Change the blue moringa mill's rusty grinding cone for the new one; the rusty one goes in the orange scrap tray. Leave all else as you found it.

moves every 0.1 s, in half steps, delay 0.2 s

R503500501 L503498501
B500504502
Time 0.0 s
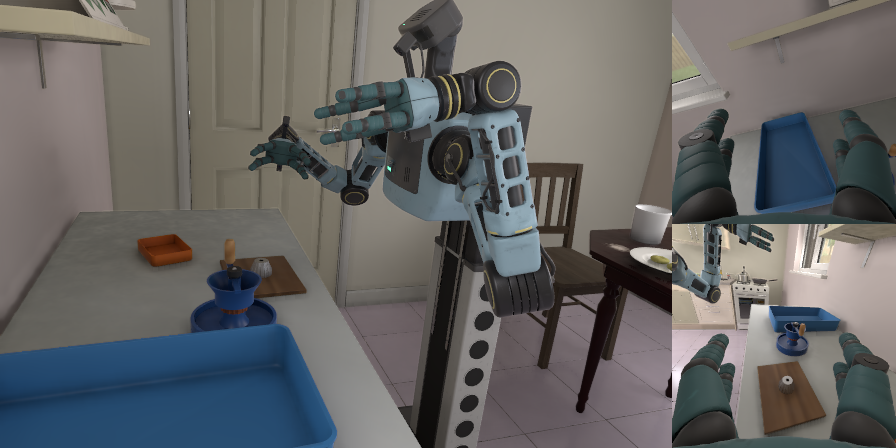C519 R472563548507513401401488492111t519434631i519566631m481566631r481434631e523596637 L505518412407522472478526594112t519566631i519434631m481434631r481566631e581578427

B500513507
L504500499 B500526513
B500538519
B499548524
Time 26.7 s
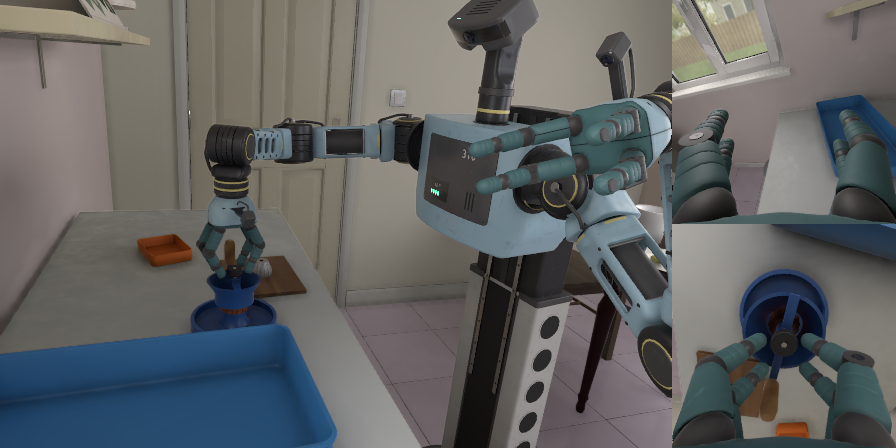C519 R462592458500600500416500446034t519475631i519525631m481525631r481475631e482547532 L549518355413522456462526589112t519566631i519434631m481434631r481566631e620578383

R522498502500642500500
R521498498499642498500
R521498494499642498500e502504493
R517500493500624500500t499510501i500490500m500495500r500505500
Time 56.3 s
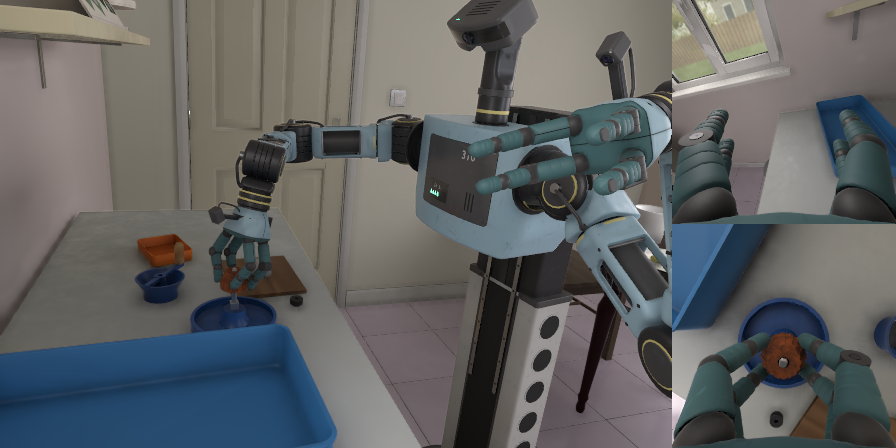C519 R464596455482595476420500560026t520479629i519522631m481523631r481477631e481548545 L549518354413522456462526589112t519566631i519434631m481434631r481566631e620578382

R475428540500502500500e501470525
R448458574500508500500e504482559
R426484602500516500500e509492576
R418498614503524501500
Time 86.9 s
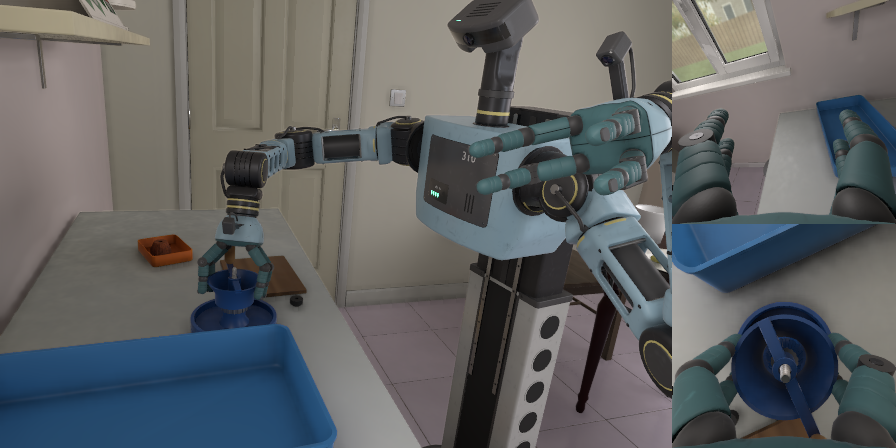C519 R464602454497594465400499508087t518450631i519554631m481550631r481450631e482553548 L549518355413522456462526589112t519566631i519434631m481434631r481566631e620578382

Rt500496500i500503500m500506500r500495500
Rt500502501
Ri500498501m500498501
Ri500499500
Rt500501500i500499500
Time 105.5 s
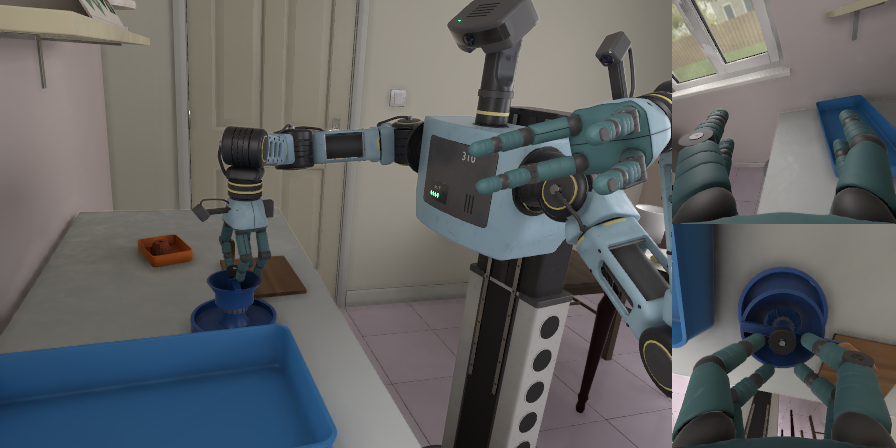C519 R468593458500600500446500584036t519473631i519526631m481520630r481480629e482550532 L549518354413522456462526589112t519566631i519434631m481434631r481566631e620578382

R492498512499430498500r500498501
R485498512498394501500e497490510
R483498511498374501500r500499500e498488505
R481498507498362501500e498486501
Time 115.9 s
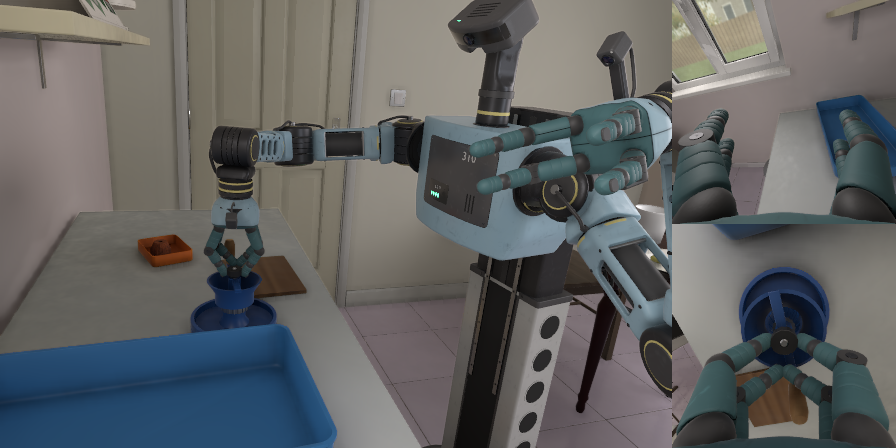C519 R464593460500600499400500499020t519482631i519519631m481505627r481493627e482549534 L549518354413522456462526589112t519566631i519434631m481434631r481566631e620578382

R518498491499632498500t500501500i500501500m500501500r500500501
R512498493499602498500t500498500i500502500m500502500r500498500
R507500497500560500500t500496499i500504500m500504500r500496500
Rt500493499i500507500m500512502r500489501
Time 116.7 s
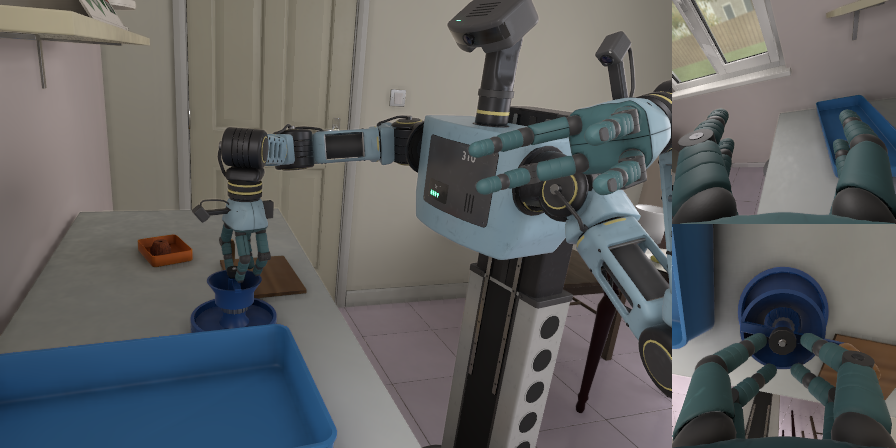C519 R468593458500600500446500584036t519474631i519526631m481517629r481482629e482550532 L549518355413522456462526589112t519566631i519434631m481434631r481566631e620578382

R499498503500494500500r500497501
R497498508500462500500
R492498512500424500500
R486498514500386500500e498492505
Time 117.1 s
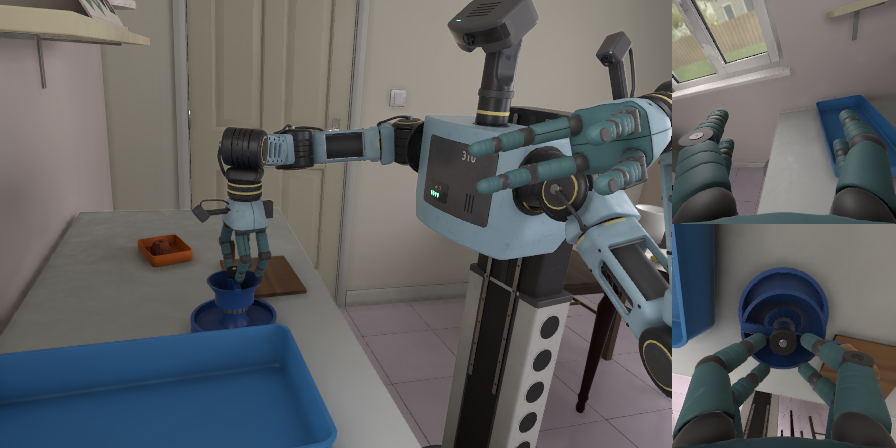C519 R468593458500600500444500583034t519474631i519525631m481524630r481476631e482550532 L549518354413522456462526589112t519566631i519434631m481434631r481566631e620578382

R483500511500364500500e498488507
R481500505500354500500e499488498
R479500502500350500500e500488496
R480498497500348500500
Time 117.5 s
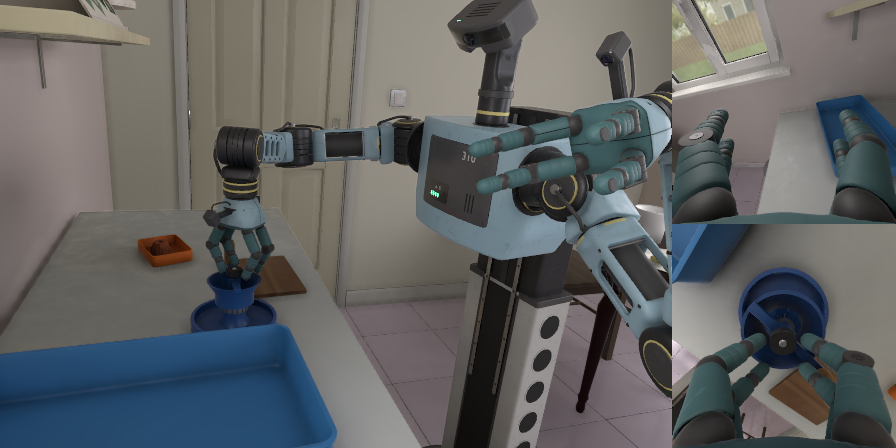C519 R465593459500600500405500531034t519474631i519525631m481525630r481475631e482549533 L549518355413522456462526589112t519566631i519434631m481434631r481566631e620578382

R481498495498348501500
R484498491498348501500
R485498489498348501500
R486500486500348500500e505488479
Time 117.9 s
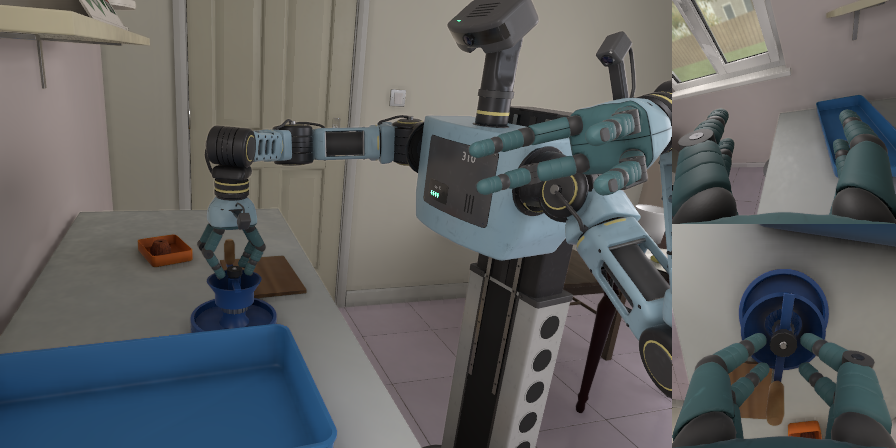C519 R461593458500600500416500445034t519474631i519525631m481525630r481475631e482547532 L549518354413522456462526589112t519566631i519434631m481434631r481566631e620578382

R490500485500354500500t500506500i500495500m500495500r500505500
R495498487500386500500t500510500i500491500m500491501
R499498492500426500500t500505500i500496500m500496500r500505500
R500498500500480500500t500505500i500496500m500496500r500505500
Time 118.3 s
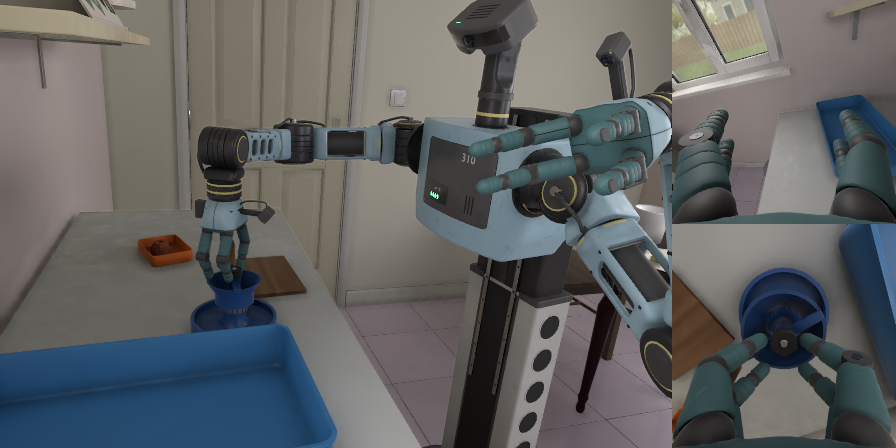C519 R459593456501600500488500401029t519477631i519523631m481523631r481477631e483546529 L549518354413522456462526589112t519566631i519434631m481434631r481566631e620578382

R501498508498526501500t500499500i500501500m500497500r500505500
R502500516500578500500t500511496i500483494m500484494r500516494
R504500522500616500500t500522490i500467483m500469484r500530484
R510500524500640500500t500528485i500460475m500465476r500534477e495504521
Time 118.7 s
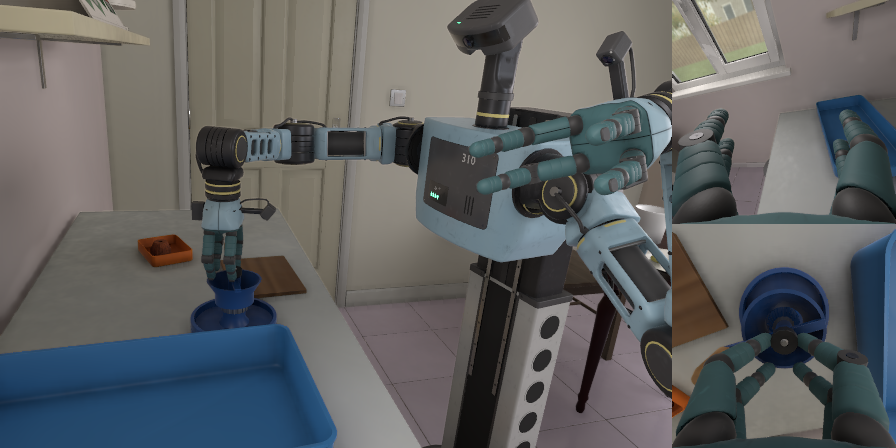C519 R459593455500600500498500400023t519481631i519520631m481517631r481483631e483546528 L549518354413522456462526589112t519566631i519434631m481434631r481566631e620578382

R513498523500648500500t500524488i500464479m500477485r500522486e495500521
R518498519500652500500t500523489i500465481m500480488r500520488
R521498515500648500500t500522490i500466482m500481489r500518489
R521498509500634500500t500522491i500467483m500482490r500518490
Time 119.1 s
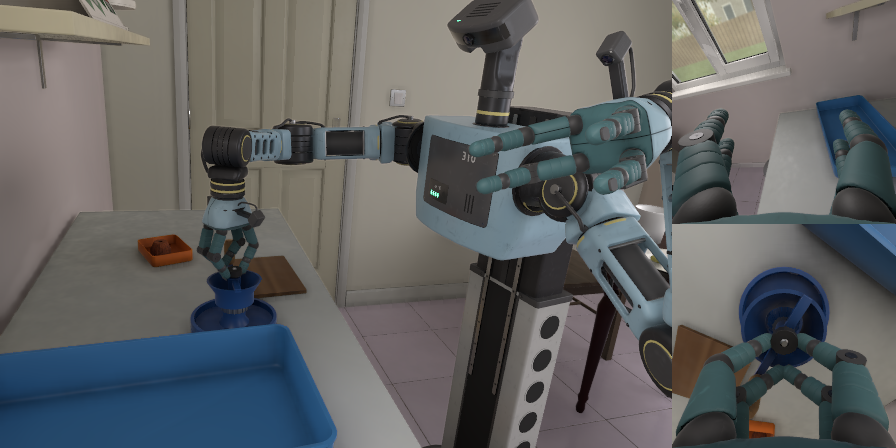C519 R461593459500600500427500432019t519483630i519518631m481505626r481495626e482547532 L549518355413522456462526589112t519566631i519434631m481434631r481566631e620578382

R517498506500612500500t500521491i500469484m500483490r500517490
R512498504499572498500t500520492i500470485m500484491r500516491
R506498504499536498500i500471486m500485492r500515492
Rt500519492i500472486m500486492r500514492
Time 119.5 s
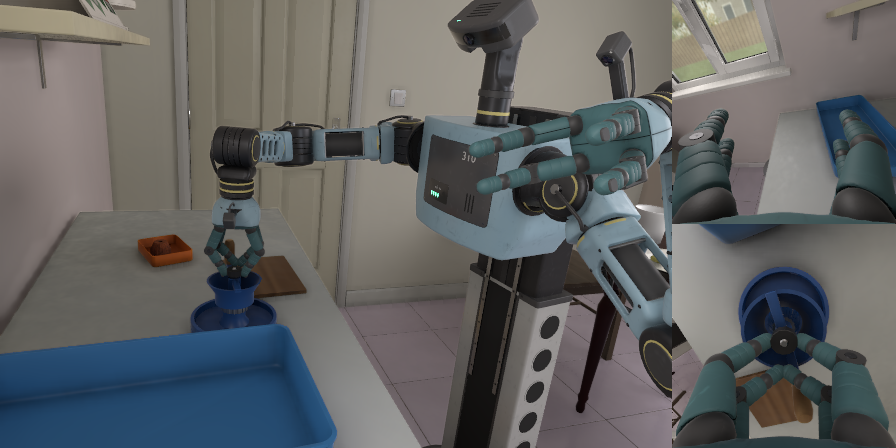C519 R464593460500600500400500501019t519483630i519518631m481505626r481494627e482549534 L549518354413522456462526589112t519566631i519434631m481434631r481566631e620578382

Rt500518493i500473487m500487493r500513493
Ri500474488m500488493r500512493
hold
R501500502500506500500t499525488i500464479m500478485r500522486
R503500503500518500500t499530484i500458472m500472479r500528479
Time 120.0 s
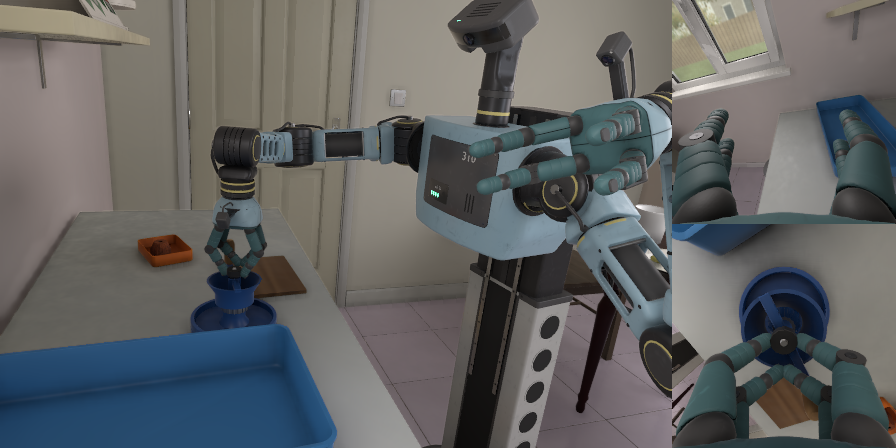C519 R464593460500600500401500510019t519482631i519518631m481505627r481494627e482549534 L549518354413522456462526589112t519566631i519434631m481434631r481566631e620578382

R505500502500528500500t500531483i500457471m500472478r500529478
R505500502500534500500
R505500502500534500500r500528479e500496500
R505500502500536500500
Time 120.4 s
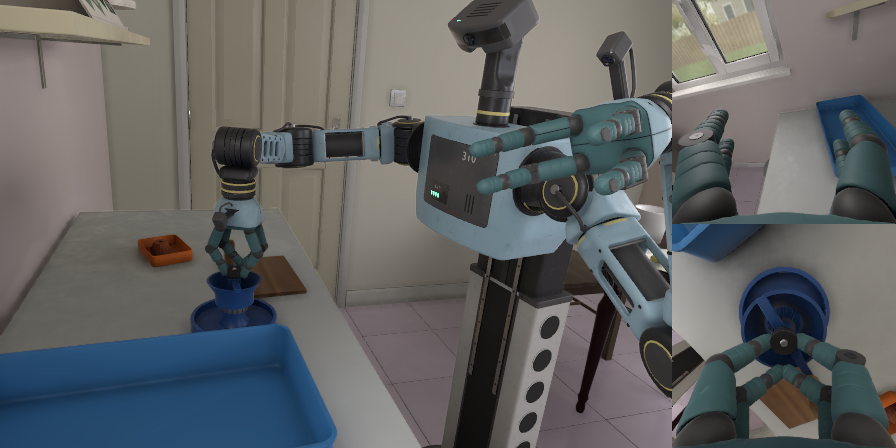C519 R465593460500600500402500521018t518483630i519518631m481504626r481494627e482549534 L549518354413522456462526589112t519566631i519434631m481434631r481566631e620578382

R505500502500536500500
R504500500500536500500
R504500500500536500500
R504500500500536500500
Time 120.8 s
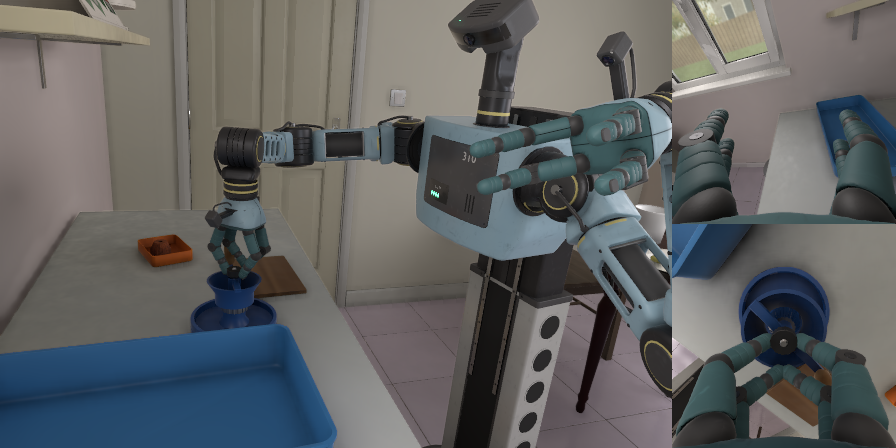C519 R466593459500600500409500540018t519483630i519517631m481504626r481494627e482549534 L549518354413522456462526589112t519566631i519434631m481434631r481566631e620578382

R504500500500536500500
R504500500500536500500
R504500500500536500500
R504500500500536500500
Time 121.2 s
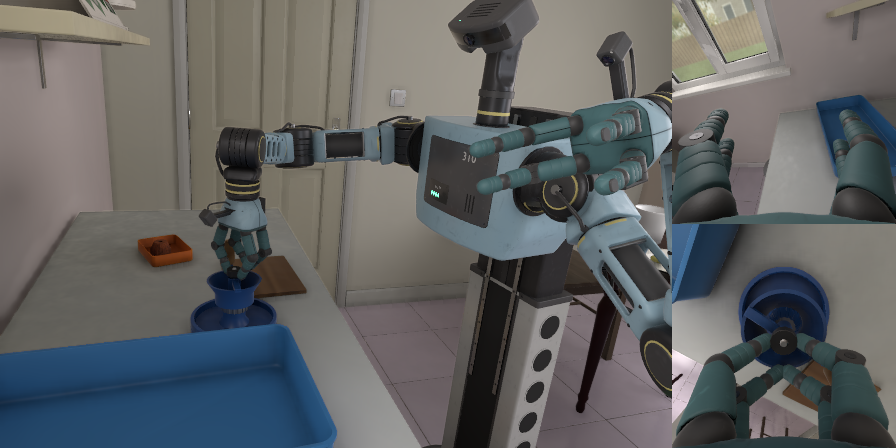C519 R467593459500600500419500559018t519483630i519517631m481504626r481494627e482550533 L549518354413522456462526589112t519566631i519434631m481434631r481566631e620578382

R504500500500536500500
R504500499500536500500
R504500499500536500500
R504500499500536500500
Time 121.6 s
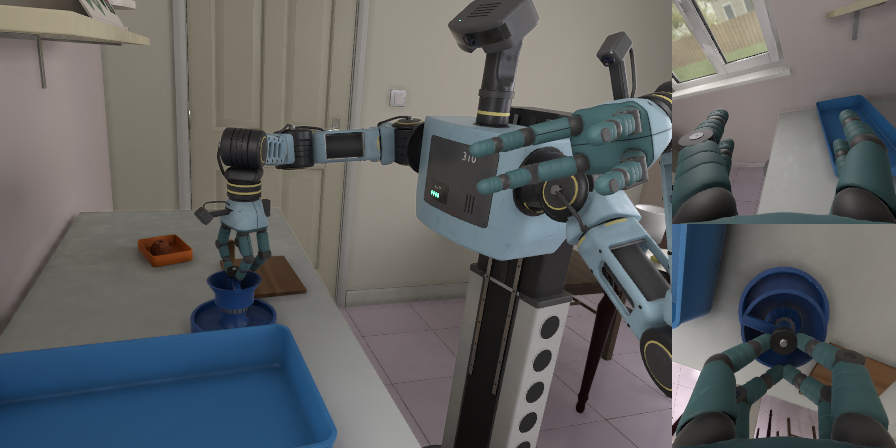C519 R467593458500600500433500574018t518483630i519517631m481504626r481494627e482550533 L549518354413522456462526589112t519566631i519434631m481434631r481566631e620578382

R500500504500492500500
hold
hold
hold
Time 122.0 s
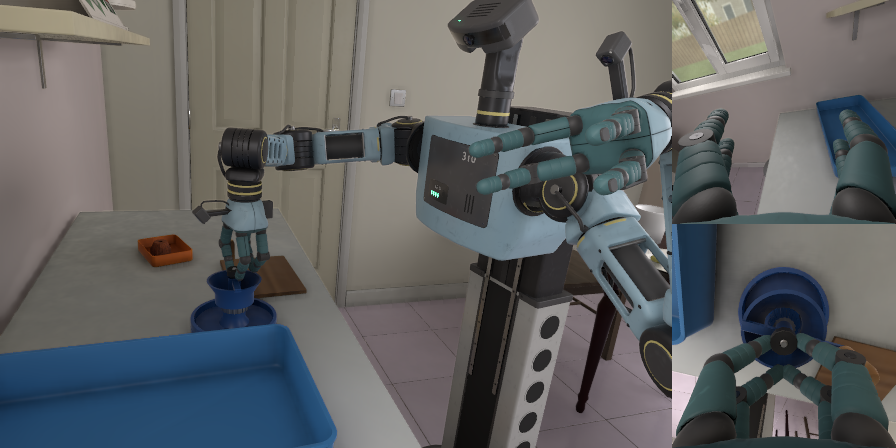C519 R467593458500600500439500579018t517483630i519518631m481504626r481494627e482551532 L549518354413522456462526589112t519566631i519434631m481434631r481566631e620578382

hold
R500498504500494500500t501519492i499472486m500482489r500518489
R498496507500488500500t500503499i500495498m500497498r500503498
R498490507500488500500t500498500i500502500m500502500r500498500
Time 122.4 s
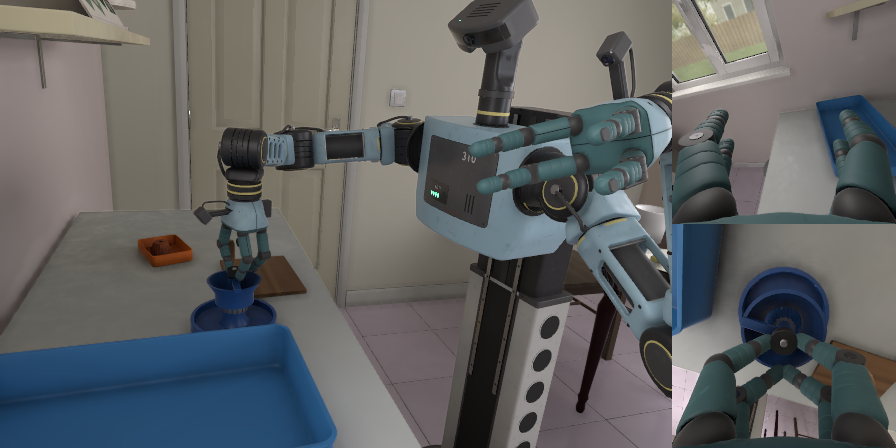C519 R467593458500600500435500576019t518483630i519518631m481504626r481494627e482551532 L549518354413522456462526589112t519566631i519434631m481434631r481566631e620578382

R500478504t500497500i500504500m500504500r500497500
R500442504t500494500i500507500m500511501r500490501
R504410505498498501500t500499500i500503500m500508502r500493502e498452494
R521406509495488504500t500490500i500511500m500518503r500483503e497442510
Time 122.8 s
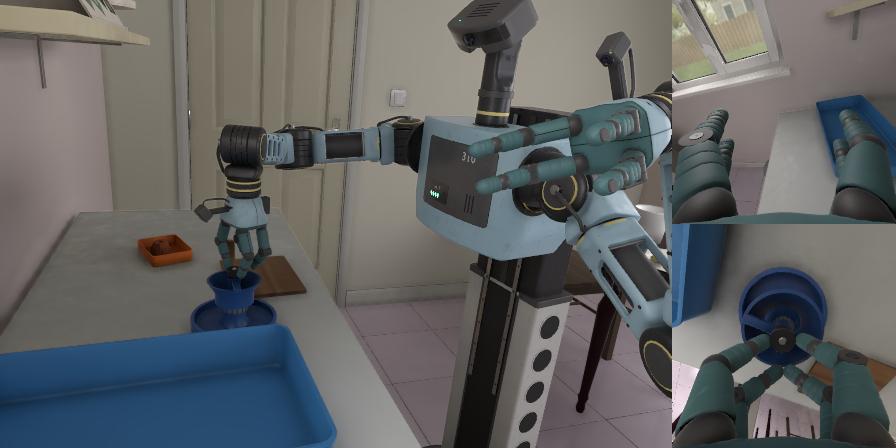C519 R467591458500600500430500572025t518479631i519520631m481508627r481491627e482550533 L549518354413522456462526589112t519566631i519434631m481434631r481566631e620578382

R537422513491476510500t501486500i500514500m500523503r500478503e496442527
R552454516491468514500i500513500m500521502r500480502e496460538
R557478520490464517500m500514501r500486501
R559490520489462515500t500497500
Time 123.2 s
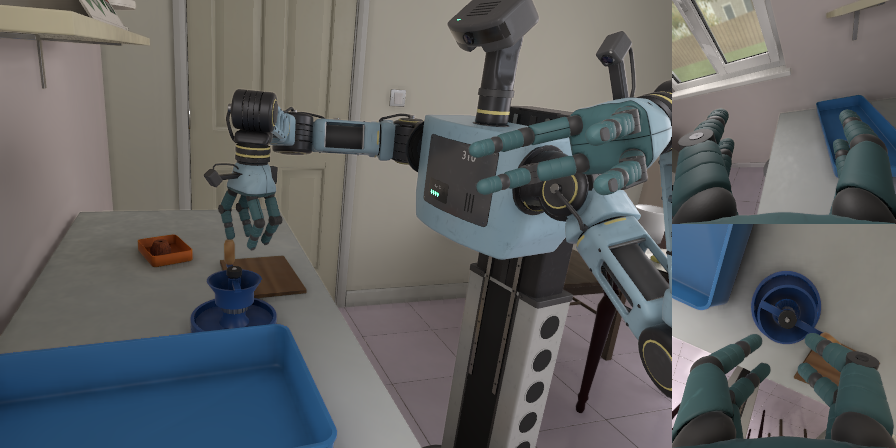C519 R471577459496600497425499566049t518467631i519532631m481527630r481473630e482542534 L549518354413522456462526589112t519566631i519434631m481434631r481566631e620578382

R561496519487462516500
R561500519487462516500m500502500r500498500
R559500520487462516500
R559498520487462516500
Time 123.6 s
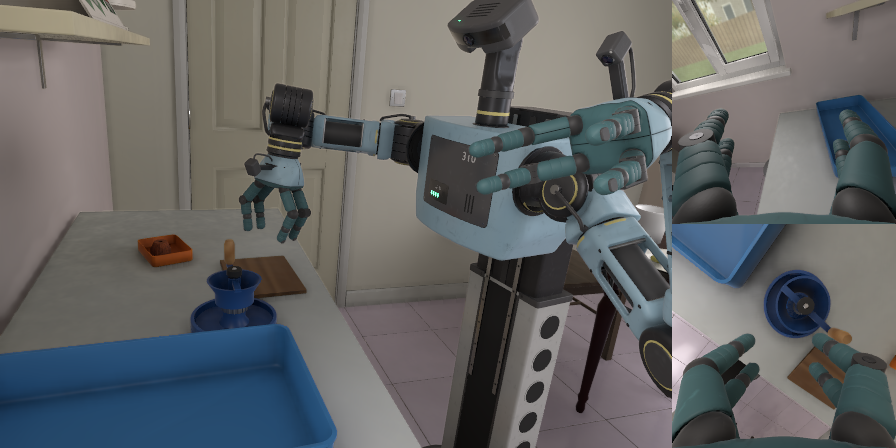C519 R480574462487598488412495548059t518462631i519537631m481537631r481463631e481540542 L549518354413522456462526589112t519566631i519434631m481434631r481566631e620578382

R559498518488462518500
R559498520490462517500
R557498518489464515500
R543498515491472510500
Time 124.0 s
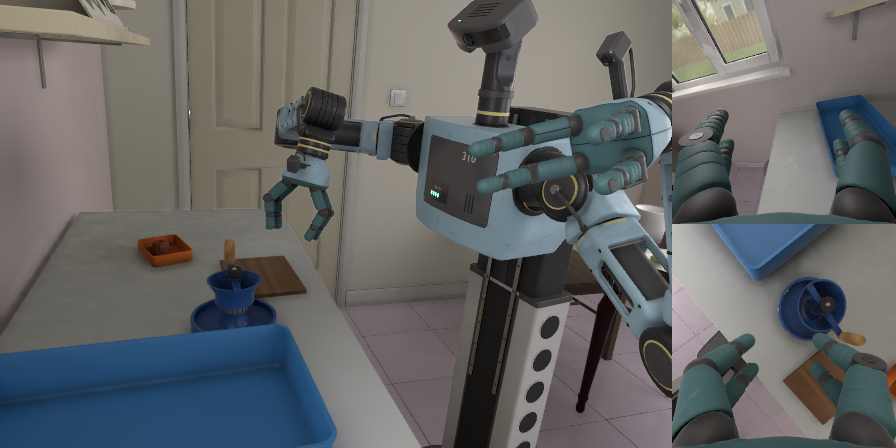C519 R490574464481595477405487528059t518462631i519537631m481538631r481462631e481541548 L549518355413522456462526589112t519566631i519434631m481434631r481566631e620578382

R525498509494482507500
hold
hold
hold
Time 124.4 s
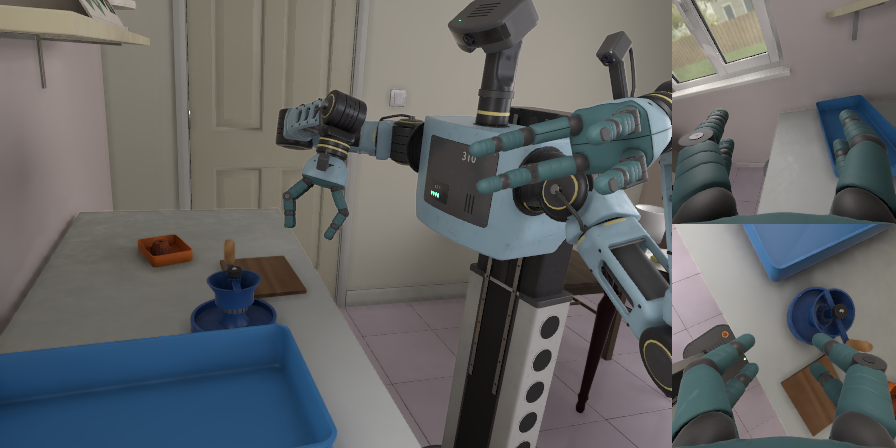C519 R497574466478593469403482514059t518462631i519537631m481538631r481462631e481542552 L549518355413522456462526589112t519566631i519434631m481434631r481566631e620578382

hold
hold
hold
hold
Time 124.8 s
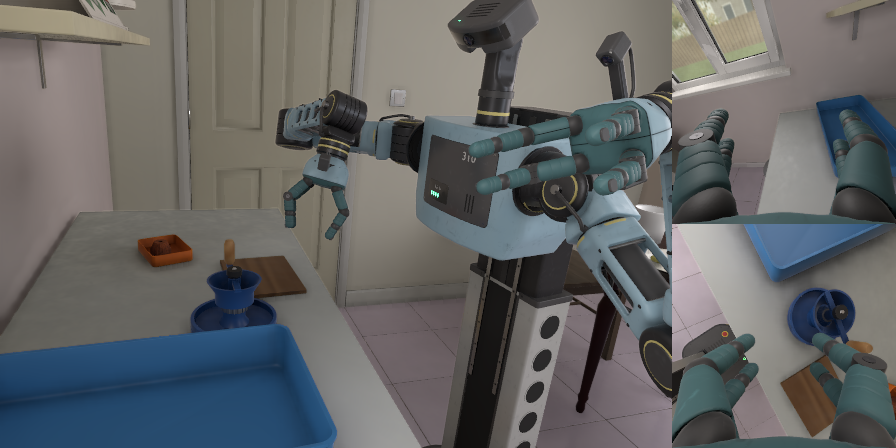C519 R497574466479593469403482513059t518462631i519537631m481538631r481462631e481542553 L549518354413522456462526589112t519566631i519434631m481434631r481566631e620578382

hold
hold
hold
hold
